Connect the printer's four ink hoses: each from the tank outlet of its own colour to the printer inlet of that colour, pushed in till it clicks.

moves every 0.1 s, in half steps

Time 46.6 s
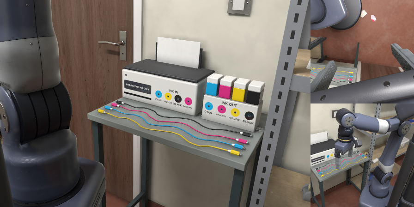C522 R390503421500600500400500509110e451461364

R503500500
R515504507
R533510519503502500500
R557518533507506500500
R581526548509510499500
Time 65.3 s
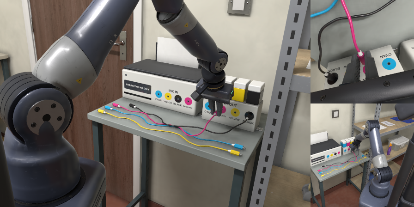C522 R557599473522591536415500553012e495488411

R506512513
hold
hold
R505496511
R513496522
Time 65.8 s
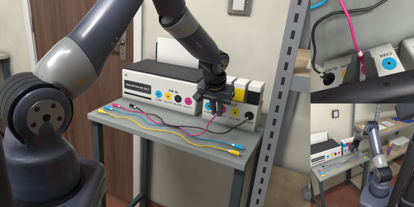C522 R558600476522590536415500553012e496490413

R514498524
R511498519500500497500
R509498516
R508498514
R508498514
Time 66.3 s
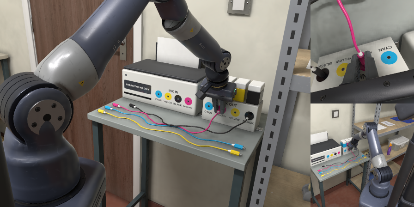C522 R561600480523591536415500553012e498493416

R509498516
R511498519
R512498521
R507498510
R500496500
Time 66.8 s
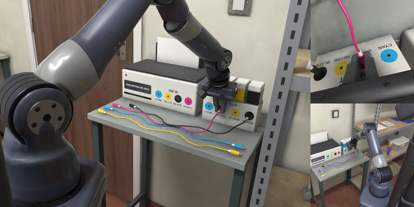C522 R562600482522591535415500553012e498495417

R499496498
hold
R499496498
hold
R499496498500500500512
hold
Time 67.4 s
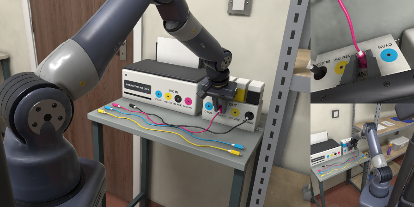C522 R562600482523590536415501553019e498495417

hold
hold
R499496498
R497482495500504500500
R496468491500510500500
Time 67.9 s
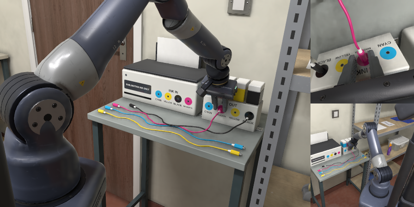C522 R562598482523590536416500554024e497493416

R496462483500524500500
R498464477501538502500
R503470469502546499500
R504476461500548500500
R505484455500550500500
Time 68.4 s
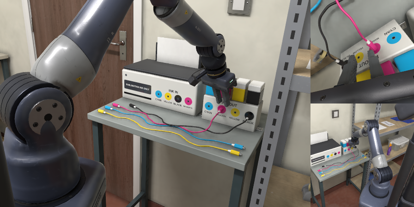C522 R562589473535590525443500582024e492486413

R507494451500550500500
R507500451500548500500
R509502450500550500500
R508504453500550500500
R507506454500550500500
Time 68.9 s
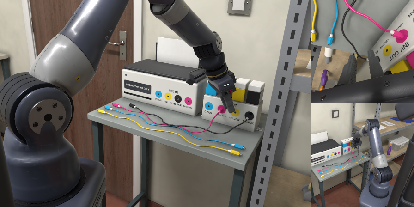C522 R564590460542590506486499599024e490484411

R505512452500550500500
R505516452500548500500
R505520455500550500500
R503524459500550500500
R502528464500548500500
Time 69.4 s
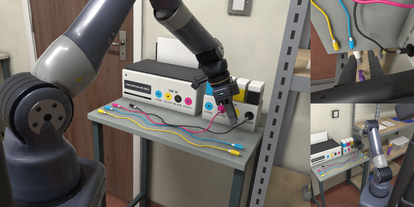C522 R566595449541590489528499596024e493487413

R503530469500544500500
R502528474500532500500
R499524478500518500500
R499514488500508500500
hold
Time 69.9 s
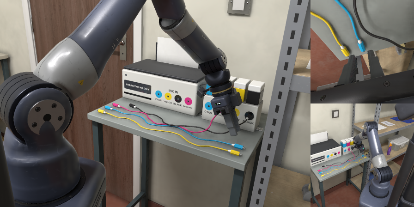C522 R566602443537591478552500586024e497492415

hold
hold
R507512495
R513528491
R513540491
R509542491500498500500
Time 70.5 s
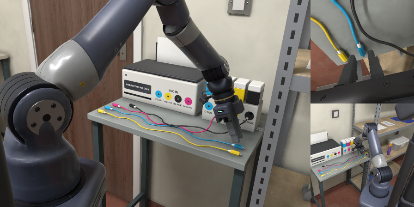C522 R568609442536591478551500586024e500495416

R504536495
R500524497
hold
hold
R499500498500500500476
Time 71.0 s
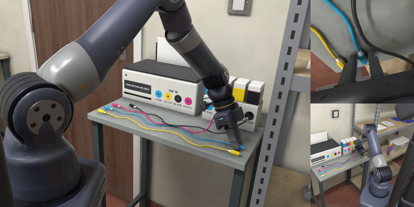C522 R569613441537591479551500586024e502498417

R499500498
hold
hold
hold
hold
R499478498500496500500
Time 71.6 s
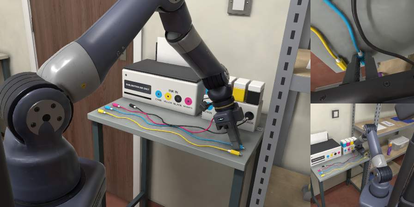C522 R569614441537591479551500586012e502499417

R496458498500488500500
R488442496500476500500
R480432497500466500500
R472428498500460500500
R460428499500456500500
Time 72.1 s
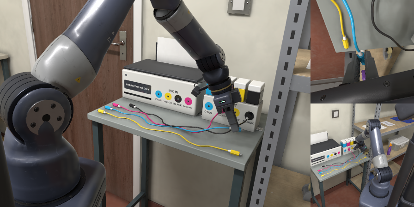C522 R564596441541590490523500597012e493486410

R450432501500454500500
R445436502500454500500
R442438504498456501500
R442444511498456501500
R443458530501454502500
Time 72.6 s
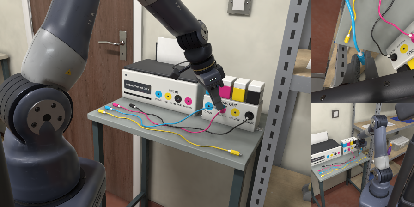C522 R549579444542590508480500598012e477471398

R449476548501454502500
R468506562500456500500
R485532572500456500500
R496546571500456500500
R500550569500454500500
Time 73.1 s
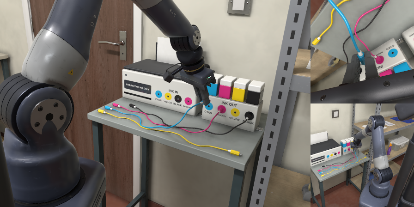C522 R543585462535591524441501581012e477473402

R503550567501454502500
R506550564501454502500
R510548559502458499500
R512542552502464499500
R513530540500480500500
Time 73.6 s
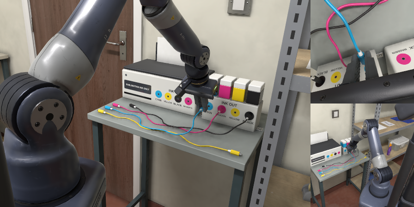C522 R545598478523591535416500554012e488484413

R511522526500492500500
R506510513
hold
hold
hold
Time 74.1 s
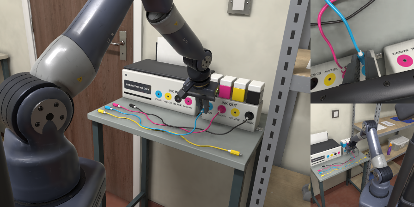C522 R547600481522591536415500553012e490488416

R506500508
R512500521
R513500522
R510498518
R509496516
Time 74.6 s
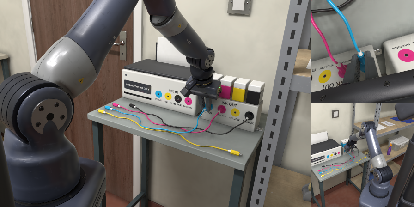C522 R550600485522591536415500553012e492491419

R508498514
R508500514
R510500518
R511500519
R511500519
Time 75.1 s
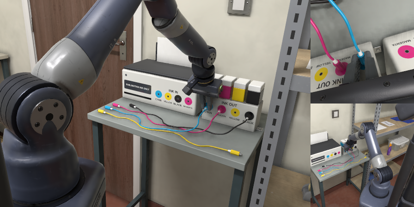C522 R551600488522591535415500553012e493493420

R507498510
R499498498
R498498497
hold
hold
R499498498501500502512
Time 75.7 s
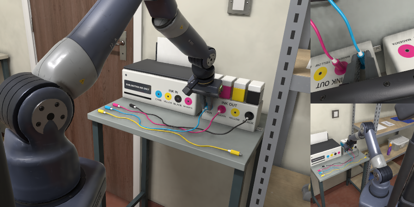C522 R551600488523591536415500553012e493493420

hold
hold
hold
R498490497500502500500
R497472492500506500500
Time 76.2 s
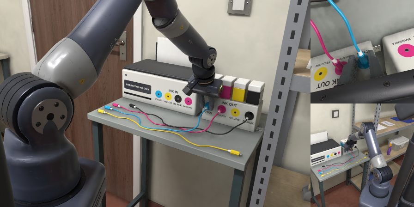C522 R551600488522591536415500553024e493492420

R497458482500518500500
R499454471500532500500
R503462459500542500500
R508474445500548500500
R512486438500550500500
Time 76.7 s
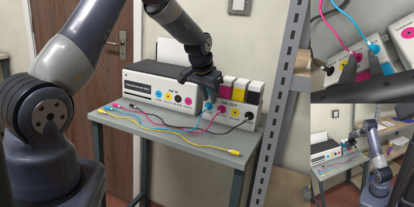C522 R552590479532591528436499577024e487484414

R514496436500550500500
R514500434500550500500
R514502434499548498500
R514502434499550498500
R513504435500550500500
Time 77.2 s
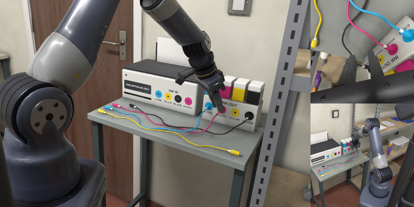C522 R556590461542590510477500597024e486481410

R513508435498550501500
R513510435500550500500
R511514439500548500500
R510518437500550500500
R509526443500550500500
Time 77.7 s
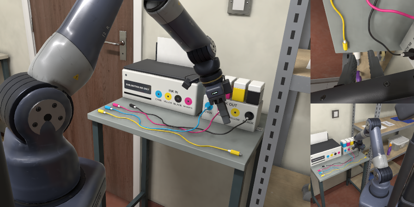C522 R559593446541591492519500598024e488482409

R508532448500546500500
R506534459500538500500
R503534469500526500500
R501524480500514500500
hold
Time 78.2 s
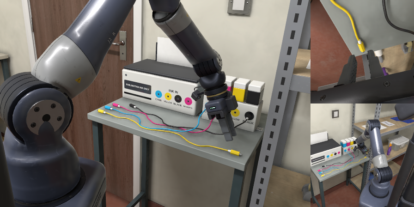C522 R560602434536591479552499585024e494486410

R499500498
hold
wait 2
R507512495
R514528492
R516540491497500500500
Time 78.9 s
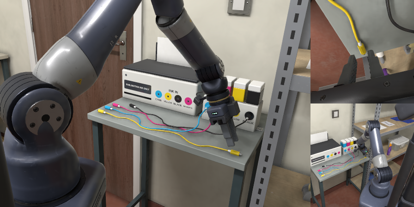C522 R562606433536591478552500585024e496489411

R513542494
R505536494500498500500
R500524497
R499510498
hold
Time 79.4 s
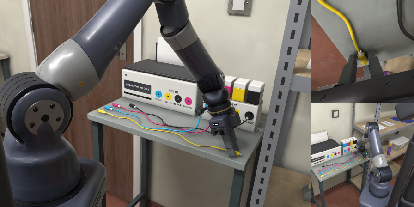C522 R563613432536591478551500586024e500494413

R499500498500500500476
hold
hold
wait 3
R500500500
R500496500
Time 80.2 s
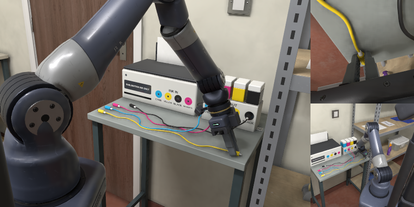C522 R563613432536591478551500586012e500494413

R499482498500494500500
R499466498500486500500
R497456500500474500500
R496452505500460500500
R494452509500454500500
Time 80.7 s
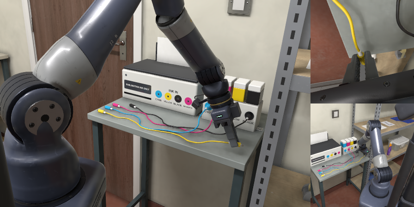C522 R563605433540591485533501594012e496487408

R492452516500452500500
R490454524500452500500
R489458532501450502500
R492468540501450502500
R496476547500450500500
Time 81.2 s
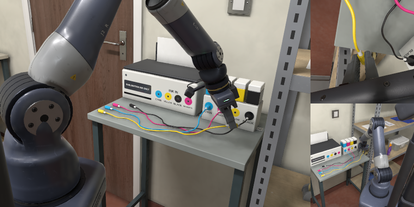C522 R561593440542591505487500599012e489479403

R501488550500450500500
R504498551500450500500
R510506552500448500500
R511512551501448502500
R515514548501450502500
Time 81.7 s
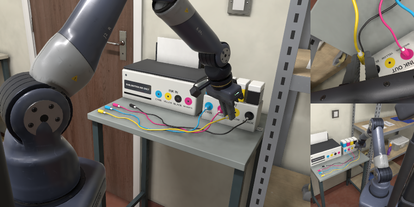C522 R563593455534591523443500582012e493482404

R515516546500450500500
R514518544500450500500
R513520540502456499500
R513520532502474499500
R512518524500488500500
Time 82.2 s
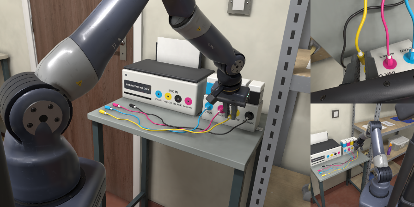C522 R567599466522591535416500554012e501491409

R505510511
R500502503
hold
hold
R504498509
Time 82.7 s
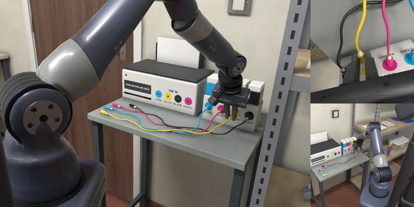C522 R568600468522591535415500553012e502493410

R510498518
R512498521499500498500
R511496519
R508498514
R508500514
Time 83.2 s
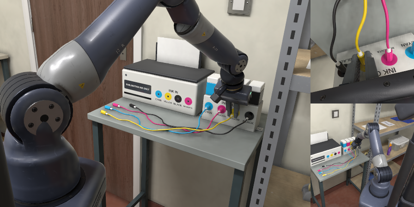C522 R571600473522591535415501553012e503496412

R508498514
R509498516502500499500
R511498519
R511498519
R507498510
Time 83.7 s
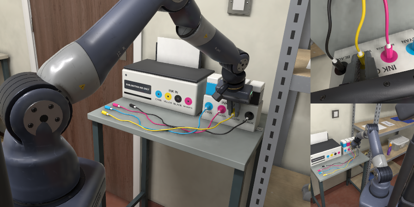C522 R573600475521592534415500553012e504498414

R499498498
R498498497
hold
hold
R499498498500500500512
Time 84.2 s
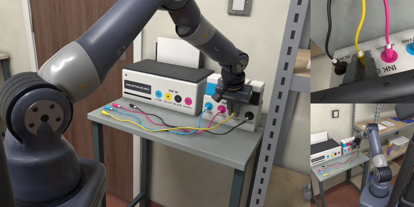C522 R573600475522591535415501553012e504497414

hold
hold
hold
R495486496500498500500
R493466493500494500500
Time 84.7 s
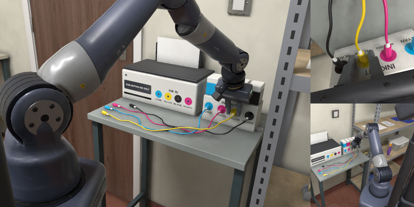C522 R572599475522591535414501552024e503497413

R475452493500486500500
R446446499500476500500
R417458507500468500500
R399480513500464500500
R392498517500464500500
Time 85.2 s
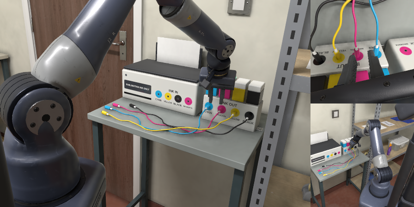C522 R553589476512591540404501527024e494486410

R392500520501464502500
R389500519501464502500
R391502518500464500500
R389502519500462500500
R391502518501462502500
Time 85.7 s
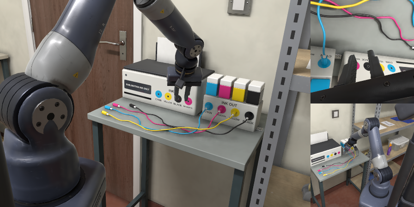C522 R523590482498591542400501493024e483480411

R392500517501464502500
R389502517498464501500
R389502517498462501500
R392500517501464502500
R389500517501464502500
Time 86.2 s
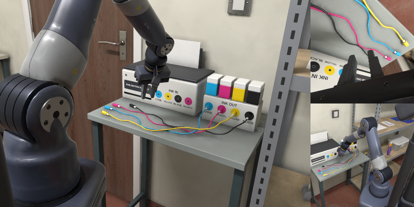C522 R493590488484591538409501459024e472477414

R392502517500464500500
R392506517500464500500
R394512516501464502500
R398522515501464502500
R409536513501466502500
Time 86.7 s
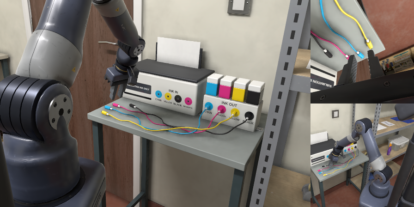C522 R464595493472591530428501430024e463478420

R428544509500472503500
R453542506500480500500
R475530503500490500500
R490512500
hold
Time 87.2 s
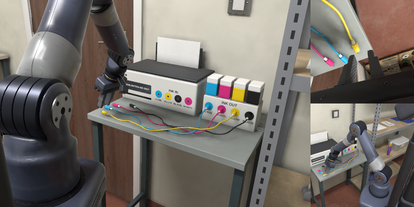C522 R454603495468591526437500422024e460483428

hold
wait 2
R502500496
R503500498
hold
hold
